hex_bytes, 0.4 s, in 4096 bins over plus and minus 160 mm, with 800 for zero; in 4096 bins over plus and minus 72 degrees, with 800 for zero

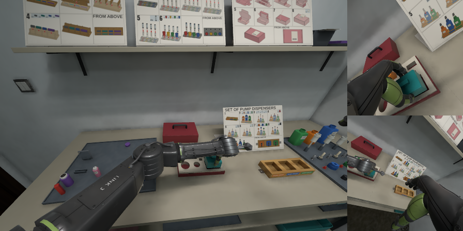R 380 143 158, 0 100 -1, 17 1 99, 96, tips 15 -12 123, 21 106 124, 4 106 125, -13 107 122, -28 104 102. L 214 521 425, 1 100 0, 7 0 -100, 49, tips 15 -15 124, 24 -78 126, 6 -79 125, -10 -42 56, -22 -42 51. Base. Head 10 30. Camera 606, 0 51 86, 100 0 0

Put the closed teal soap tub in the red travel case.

8008008008008008000008008008008008008008008008008008008008008008008127F4817800800800A54800800800800800800800800800800800800800800800800800800800800
